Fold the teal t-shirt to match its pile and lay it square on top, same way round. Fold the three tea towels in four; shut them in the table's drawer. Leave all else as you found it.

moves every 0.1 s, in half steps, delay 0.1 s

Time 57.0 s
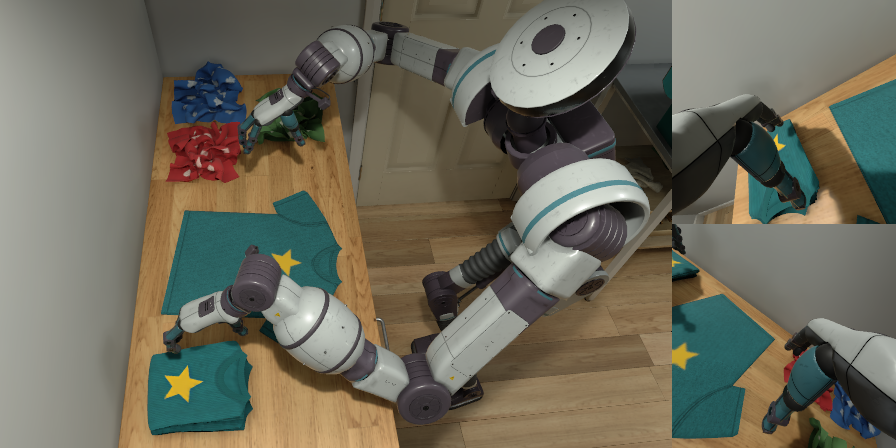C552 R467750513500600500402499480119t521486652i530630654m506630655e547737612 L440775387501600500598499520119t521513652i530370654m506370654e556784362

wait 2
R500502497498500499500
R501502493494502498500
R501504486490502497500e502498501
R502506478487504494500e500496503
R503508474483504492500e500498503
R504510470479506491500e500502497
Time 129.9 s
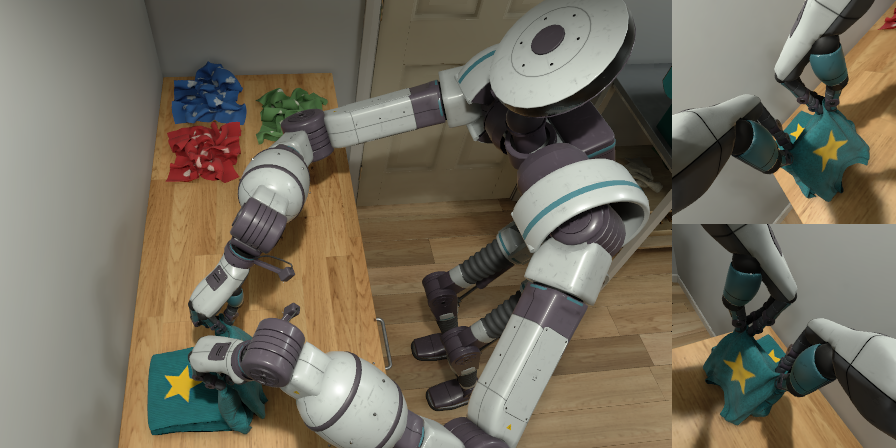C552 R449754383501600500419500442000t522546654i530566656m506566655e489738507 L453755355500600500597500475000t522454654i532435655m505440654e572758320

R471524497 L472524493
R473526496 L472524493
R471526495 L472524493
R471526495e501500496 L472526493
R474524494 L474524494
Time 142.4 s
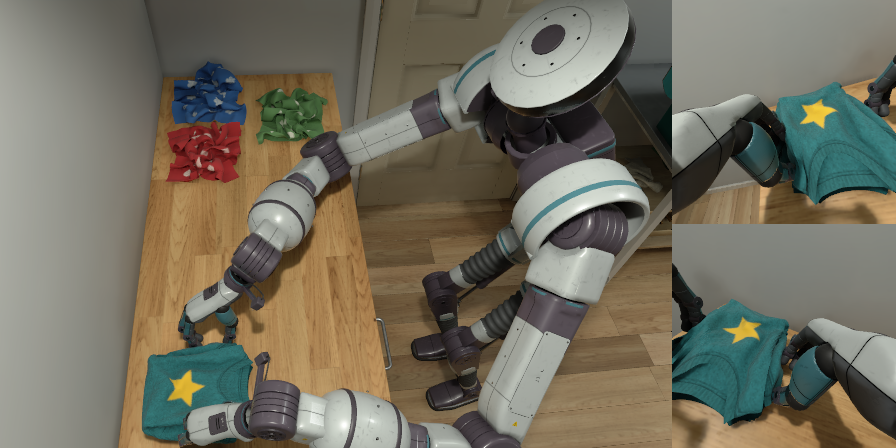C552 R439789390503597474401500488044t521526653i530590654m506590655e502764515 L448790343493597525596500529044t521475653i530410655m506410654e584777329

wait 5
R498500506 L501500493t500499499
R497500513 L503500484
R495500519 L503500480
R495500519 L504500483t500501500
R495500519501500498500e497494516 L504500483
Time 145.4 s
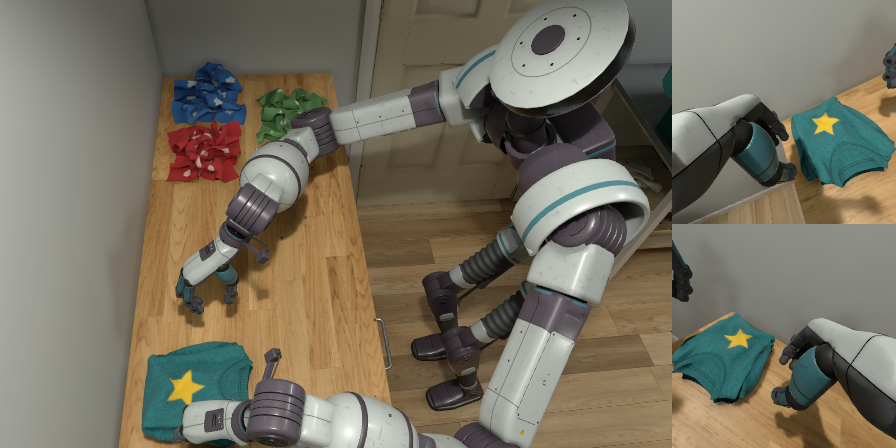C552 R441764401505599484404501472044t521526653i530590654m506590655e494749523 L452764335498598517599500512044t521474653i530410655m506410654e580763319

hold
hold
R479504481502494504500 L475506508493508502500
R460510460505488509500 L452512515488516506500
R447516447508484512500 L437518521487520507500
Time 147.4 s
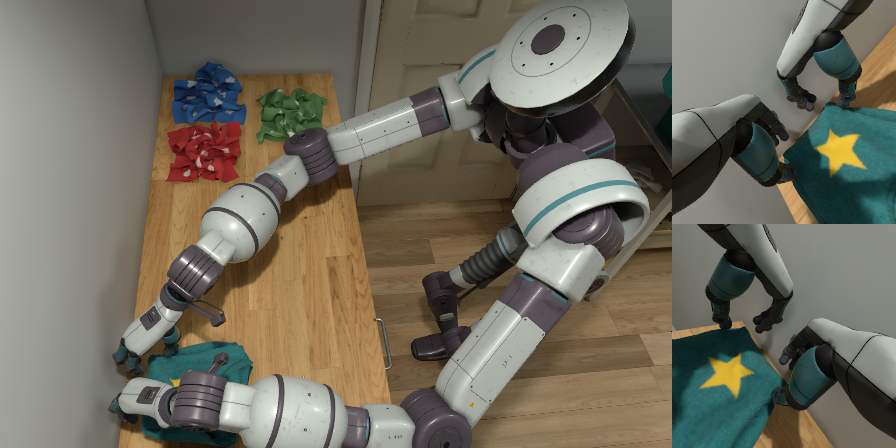C552 R411779374488599497419489443044t521526653i530590654m506590655e492740492 L416780344488599497596511475044t521474653i530410655m506410654e556761334

R502524501 L500524500
R499524502e502506504 L502524501
R500522500 L500524500
R499520502 L501522498
R500514500 L500514500
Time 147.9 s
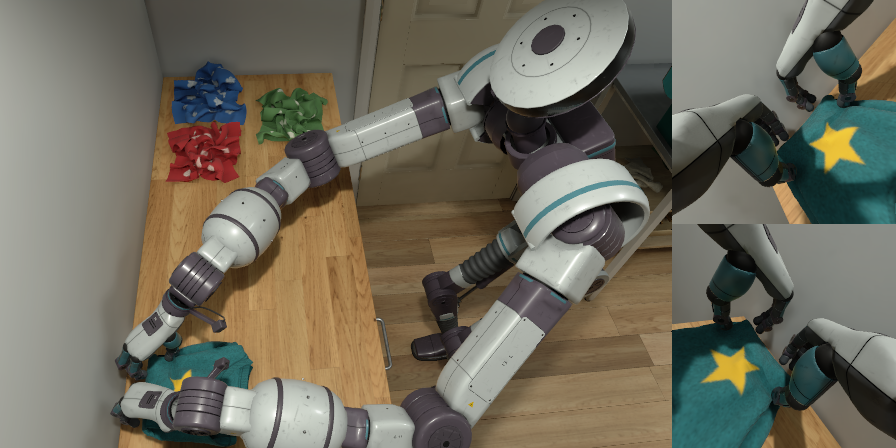C552 R411785373488599497419489443044t521526653i530590654m506590655e493742492 L416786344488599497596511475044t521474653i530410655m506410654e556763335

hold
hold
R500504500
hold
R500502500
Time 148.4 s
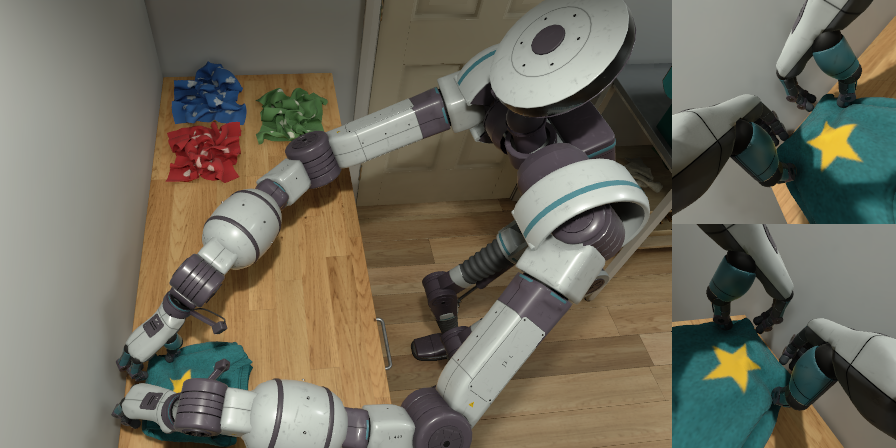C552 R411786374488599497419489443044t521526653i530590654m506590655e493743492 L416787344488599497596511475044t521474653i530410655m506410654e557764336

hold
hold
Rt500499500 L498500499
hold
L498502499
L498502499
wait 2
Rt500503500i500497500m500496500 Lt500497500i500505500m500503500
R500502500t500505500i500495500m500495500 L502500501t500495500i500506500m500505500
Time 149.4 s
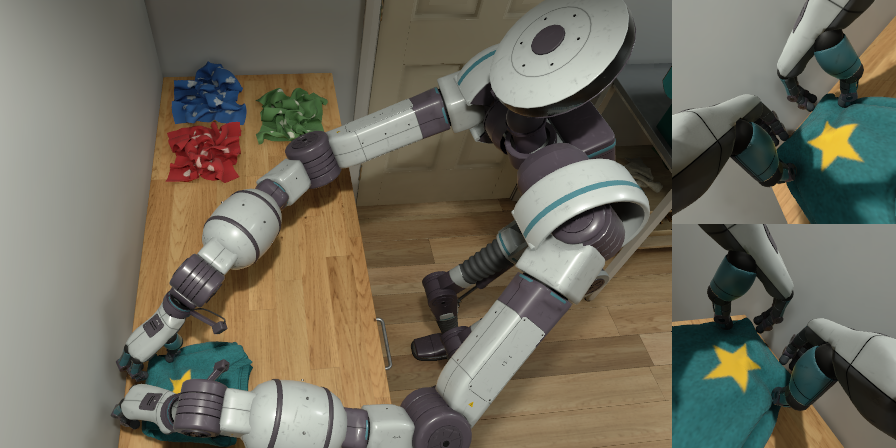C552 R411786374488599497419489443044t521526653i530590654m506590655e493743492 L416787344488599497596511475044t522474653i530410655m506410654e556764336

Rm500495500 Li500506500
R502502501t500504500i500495500m500495500 L503502500t500496500i500506500m500505500
R503502500t500504500i500495500m500495500 Lt500496500i500506500m500505500
Rt500504500i500495500m500495500 Li500506500m500505500
Rt500505500i500495500m500494500 L500500500t500496500i500507500m500505500
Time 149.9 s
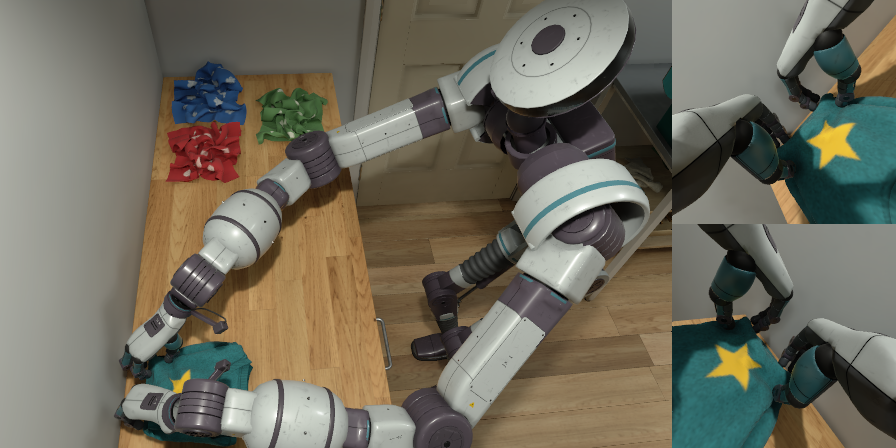C552 R411786374488599497419489443032t521531653i530583655m506583655e493743492 L417787344488599497596511475031t522469653i530419655m506417654e557764336

R500502500t500505500i500495500m500495500 Lt500496500i500507500m500505500
Rt500505500i500495500m500494500 L503502500t500495500i500507499m500505500
R502502501500498500500t500505500i500495500m500494500 Lt499495500i500507499m500505500
Rt500506500i500495500m500494500 Lt500495500i500507500m500505500
Rt500506500i500495500m500494500 L500502500t500495500i500505500m500505500
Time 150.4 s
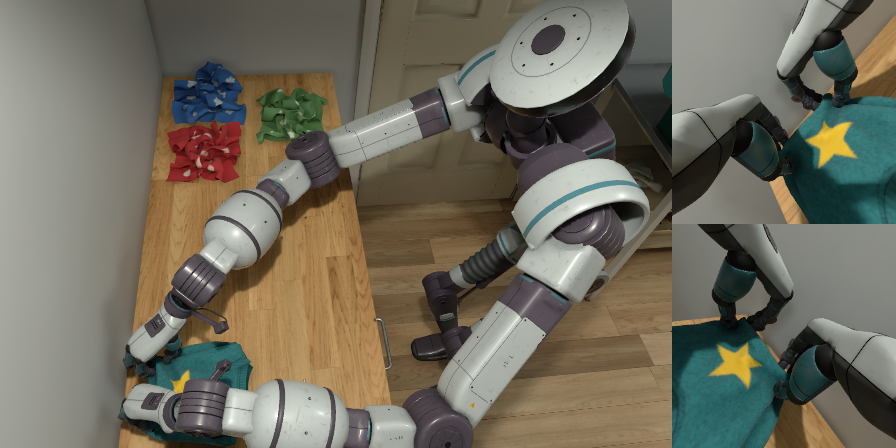C552 R412786374488599497419489442018t521536654i530576655m506574655e493743492 L417787344488599497596511475017t522464653i530428655m506425655e557764335

R500504500t501506500i500494500m500494500 L502502501t500494500i500506500m500505500
Rt500507500i500494500m500494500 L503502500t500494500i500507499m500505500
R503502500t500507499i499493499m500494499 L503502500t500494500i500508499m500505500
Rt500508499i499492499m500494499 Lt500493500m500506500
R502504501t501504499i500492499m500494499 Lt500492499i500504499m500506500
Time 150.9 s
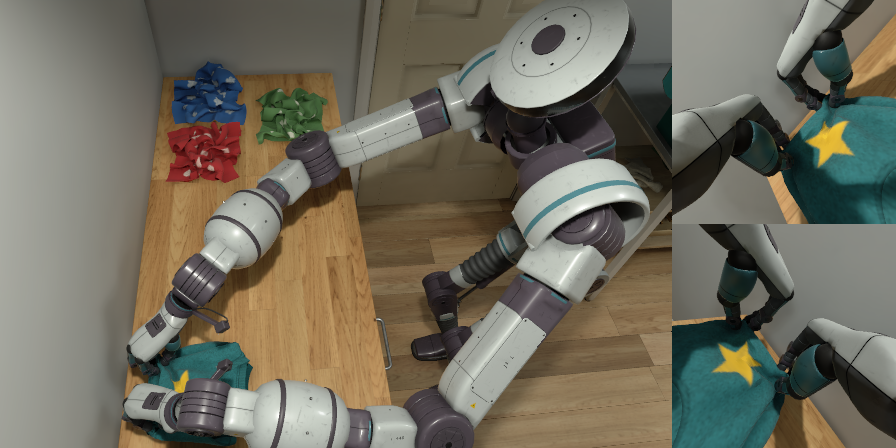C552 R412786374488599497419489442005t521542654i530570656m506566655e493744493 L417787344488599497596511475004t521458654i530434656m506432655e558764335

Rt501510497i500493497m500496498 L501502498t500496499m500506499
Rt503525492i499484494m501492496 Lt502482495i499511496m500505497
Rt504537485i498477489m501488493 Lt503470489i498520492m501508495
Rt505539483i498474488m502486493 L500502500t505460482i497527487m501511493
hold
